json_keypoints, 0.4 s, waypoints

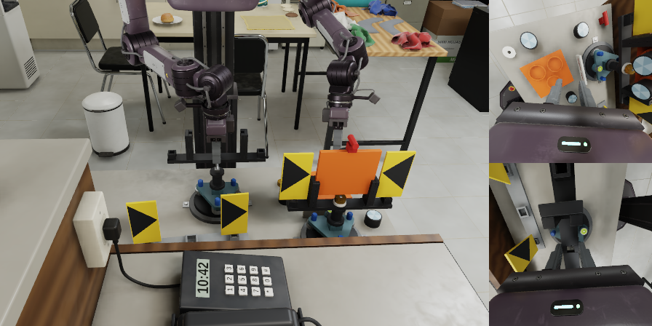R 336 1 177, 0 0 -100, -100 1 0, 32. L 308 339 169, 34 0 -94, 88 -35 32, 32. Base. Camera 1193 -2 764, -81 7 -58, 7 100 3
{"right": {"points": [335.9, 1.5, 296.8, 361.5, 1.1, 176.7, 309.8, 1.3, 176.9]}, "left": {"points": [267.3, 338.7, 281.8, 331.2, 329.6, 177.3, 285.3, 348.0, 160.6]}, "base": [0.0, 0.0, 0.000]}

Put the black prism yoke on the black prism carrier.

{"right": {"points": [335.5, 1.7, 290.1, 345.3, 1.5, 170.1, 325.3, 1.6, 170.1]}, "left": {"points": [266.8, 338.7, 281.9, 330.8, 329.5, 177.4, 284.9, 348.0, 160.8]}, "base": [0.2, -0.1, 0.000]}
